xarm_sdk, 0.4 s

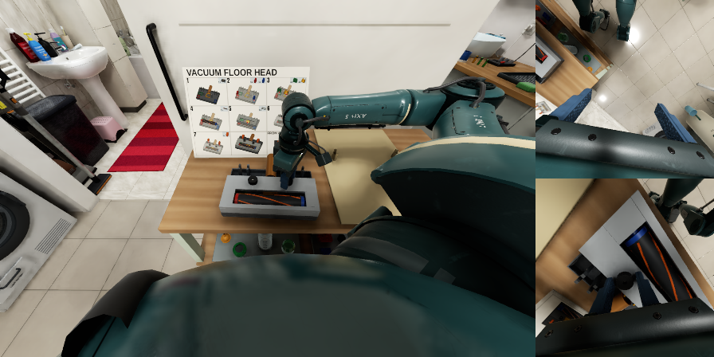R 343 -287 910, 1 0 -100, -43 90 0, 38. L 364 203 1162, 0 0 -100, 0 100 0, 110. Base. Head -34 49. Camera 94 -44 1302, 55 -37 -75, -57 -82 0
right.set_servo_cartesian([343.2, -287.1, 910.1, -179.8, 0.4, -154.5])
right.set_gripper_position(290)
left.set_servo_cartesian([363.5, 203.1, 1162.4, -180.0, 0.0, -180.0])
left.set_gripper_position(850)
base.move(0.0, 0.0, 0.0)
head.move(-34.4, 48.5)

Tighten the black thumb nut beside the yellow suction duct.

right.set_servo_cartesian([343.6, -287.1, 909.9, -179.8, 0.4, -147.1])
right.set_gripper_position(141)
left.set_servo_cartesian([363.6, 203.1, 1162.2, -180.0, 0.0, -180.0])
base.move(-0.1, -0.1, 0.0)
